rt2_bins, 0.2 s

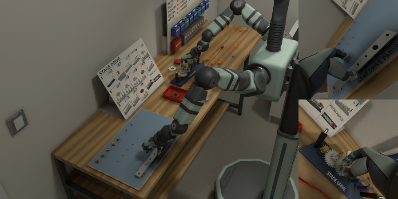R 572 -118 63, 3 3 -100, 100 -3 3, 14, tips 13 24 105, 21 51 106, 4 51 105, -8 36 47. L 389 563 46, 0 0 -100, -100 -2 0, 42, tips 13 -12 104, 20 -67 105, 5 -67 105, -9 -34 55. Base. Camera -241 1445 1203, 46 -64 -62, -84 -53 -7

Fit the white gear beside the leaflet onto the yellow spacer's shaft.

0 128 128 128 128 128 128 208 128 127 127 128 129 127 128 130 128 128 128 128 128 128 128 128 128 128 120 128 128 128 128 128 128 128 128 128 128 128 128 128 128 128
